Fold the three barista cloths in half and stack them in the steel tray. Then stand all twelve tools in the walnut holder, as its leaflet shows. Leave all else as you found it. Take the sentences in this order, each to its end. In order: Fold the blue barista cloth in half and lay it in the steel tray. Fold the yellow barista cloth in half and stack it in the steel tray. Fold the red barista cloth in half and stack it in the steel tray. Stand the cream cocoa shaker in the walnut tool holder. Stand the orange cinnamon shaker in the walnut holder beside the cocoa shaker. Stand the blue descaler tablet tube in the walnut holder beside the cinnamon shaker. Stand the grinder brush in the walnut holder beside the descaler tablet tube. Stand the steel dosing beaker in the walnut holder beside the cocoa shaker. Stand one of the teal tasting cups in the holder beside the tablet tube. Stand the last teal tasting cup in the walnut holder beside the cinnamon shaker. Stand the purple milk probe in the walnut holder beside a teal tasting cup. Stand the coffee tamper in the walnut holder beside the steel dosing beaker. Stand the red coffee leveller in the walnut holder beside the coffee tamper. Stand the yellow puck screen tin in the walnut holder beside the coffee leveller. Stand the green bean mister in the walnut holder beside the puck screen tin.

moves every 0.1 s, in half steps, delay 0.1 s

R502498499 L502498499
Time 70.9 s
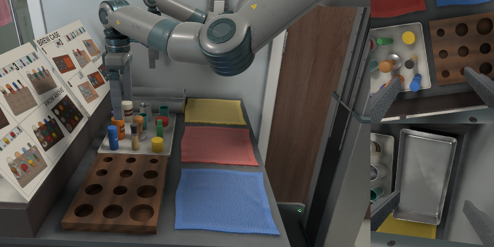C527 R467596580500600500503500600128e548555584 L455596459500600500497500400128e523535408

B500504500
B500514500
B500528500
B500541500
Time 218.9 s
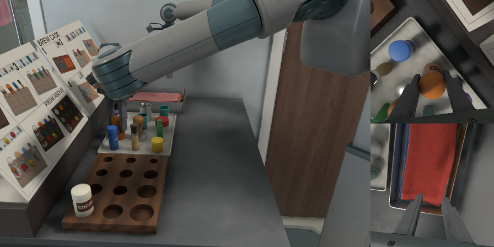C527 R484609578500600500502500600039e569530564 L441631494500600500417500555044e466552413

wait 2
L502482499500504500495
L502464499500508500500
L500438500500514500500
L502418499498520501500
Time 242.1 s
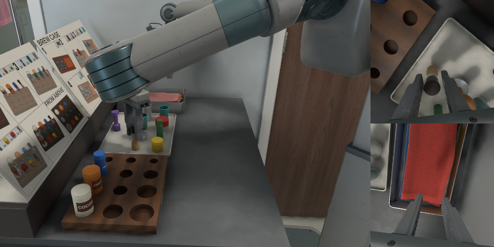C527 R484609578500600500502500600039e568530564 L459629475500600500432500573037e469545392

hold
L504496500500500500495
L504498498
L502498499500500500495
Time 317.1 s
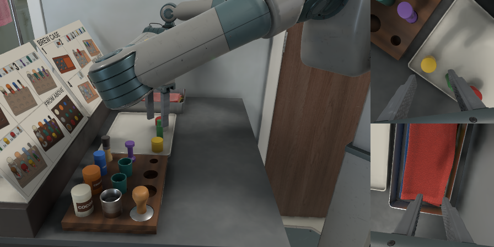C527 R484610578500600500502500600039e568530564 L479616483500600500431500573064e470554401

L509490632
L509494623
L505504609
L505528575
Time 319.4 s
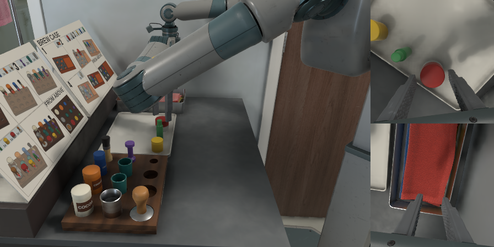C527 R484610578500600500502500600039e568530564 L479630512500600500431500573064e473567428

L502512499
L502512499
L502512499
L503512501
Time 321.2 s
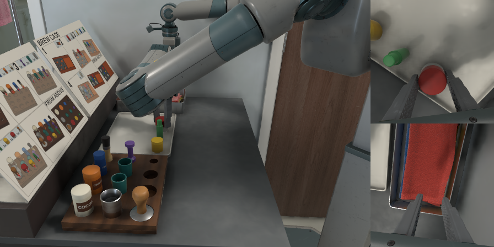C527 R484610578500600500502500600039e568530564 L479636512500600499431500573054e475570427

L503498501
L503498501500500500495
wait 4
L503482501
L503464501
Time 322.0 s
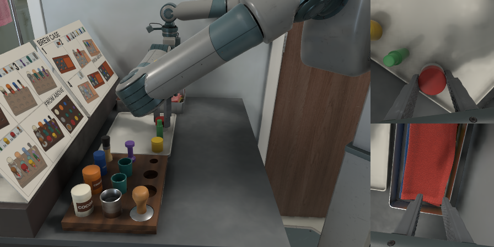C527 R484610578500600500502500600039e568530563 L479636512500600499431501573051e475570427

L502436499
L502414499
L502396492
L503390480e467444493
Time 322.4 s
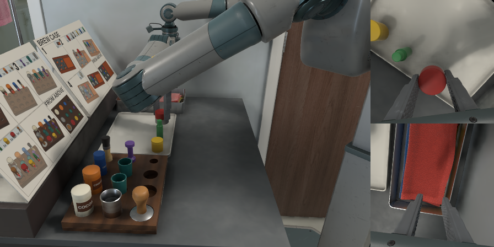C527 R484609578500600500502500600039e568530564 L479624512500600500431500573051e472565428

L501412449e465434458
L498442414e471436422
L498472389
L497486378
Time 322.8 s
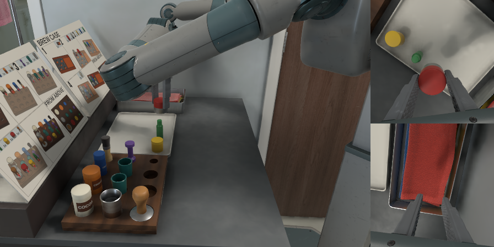C527 R484610578500600500502500600039e568530564 L479612500500600500431500573051e467555417

L498494376
L499496377
L499496377
L499496377
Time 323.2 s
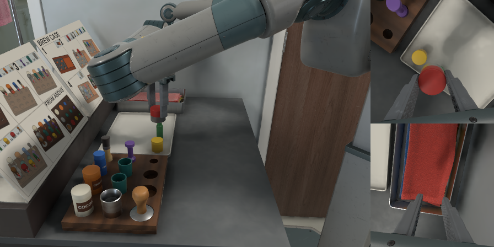C527 R484609578500600500502500600039e568530564 L478612480500600500431500573051e468546396

L499494377
L499496377500500500500
L499496377
L498496376
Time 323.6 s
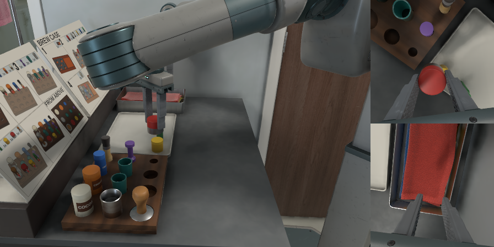C527 R484609578500600500502500600039e568530564 L477612459500600500431500573051e472530376

L499494377
L499494377
L499494377
L498494376
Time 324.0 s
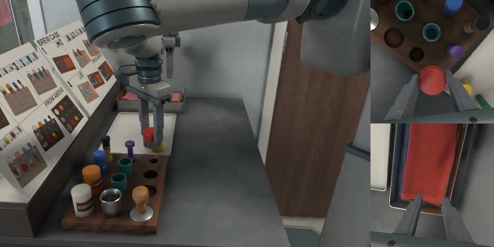C527 R484609578500600500502500600039e568530564 L477612439500600500431500573051e479507363

L498494376
L497498378
L497516392
L499534411
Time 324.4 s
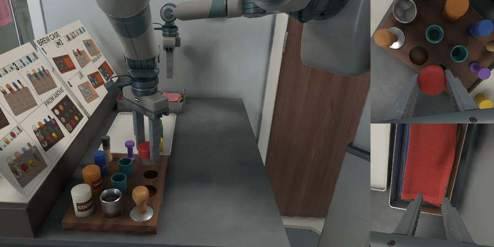C527 R484609578500600500502500600039e568530564 L476613419500600500431500573051e486487358

L500552443
L501558470
L503554489
L505542497
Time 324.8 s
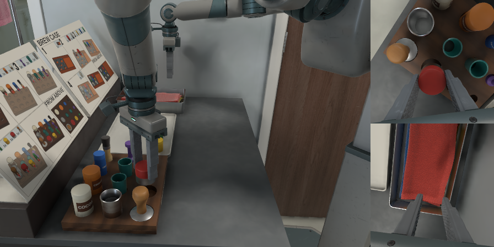C527 R484610578500600500502500600039e568530563 L476623412500600500431500573051e485489358

L503524501
hold
hold
hold
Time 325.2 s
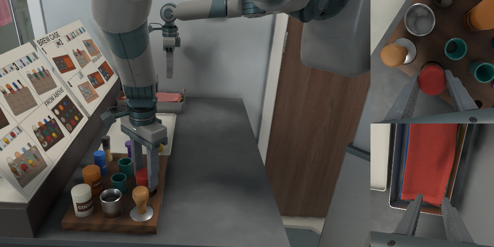C527 R484609578500600500502500600039e568530564 L476626412500600500431500573051e484492359

hold
L504500498
L504506498
L504508498
L504510498
L504508498
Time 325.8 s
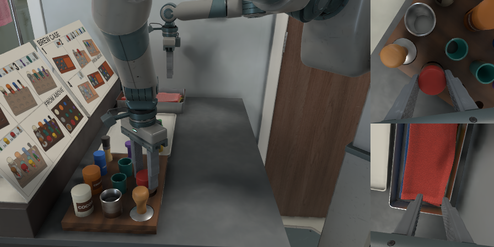C527 R484609578500600500502500600039e568530564 L476628412500600500431500573051e484493359

L504508500
L503508501
L503508501
L502508499
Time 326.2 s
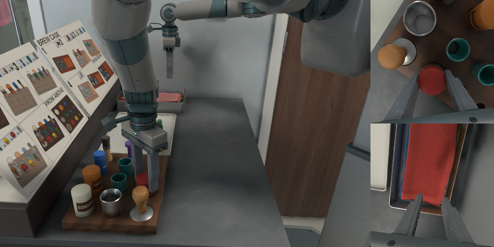C527 R484609578500600500502500600039e568530564 L476629412500600500431500573051e483495359

L502508499
L504508500
L504508500
L504508500
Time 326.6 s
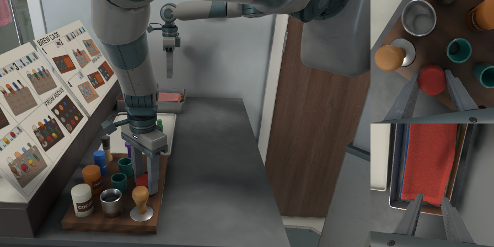C527 R484609578500600500502500600039e568530564 L476631411500600500431500573051e482497359

L503508501
L502508499
L502508499
L502508499
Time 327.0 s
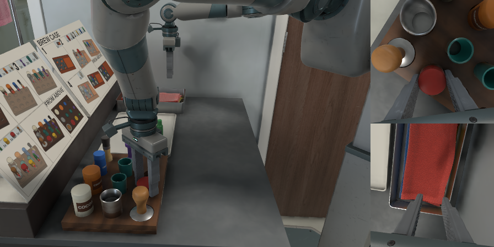C527 R484609578500600500502500600039e568530564 L476633412500600500431500573051e482498360

L502496499
hold
hold
hold
